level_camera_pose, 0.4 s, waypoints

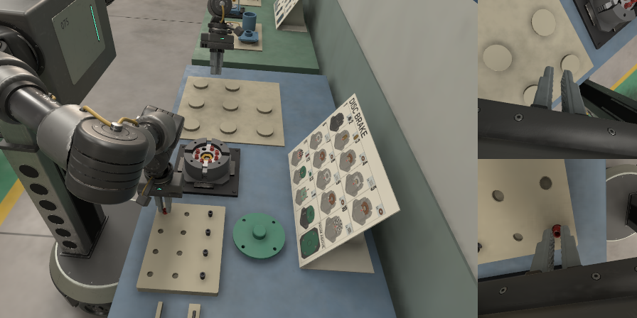R -156 732 548, 0 100 0, -100 0 4, 11. L -42 583 1026, -2 90 -44, -74 -31 -60, 12. Base. Camera 769, 4 70 71, 100 -6 0
R461683387500600500400500504011 L489646506498590456426469440012 B500500500

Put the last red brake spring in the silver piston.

R461674387500600500400500504007
